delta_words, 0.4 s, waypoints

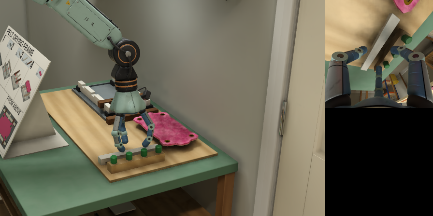R -68 673 1329, 9 98 -15, 45 -18 -88, 62, tips 0 -39 147, 33 20 147, -34 20 147. Base. Camera 732, 1 39 92, 100 -3 0

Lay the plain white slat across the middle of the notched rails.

R left 1 down 27 close 15t500509500i494496500m508495500 B500500500
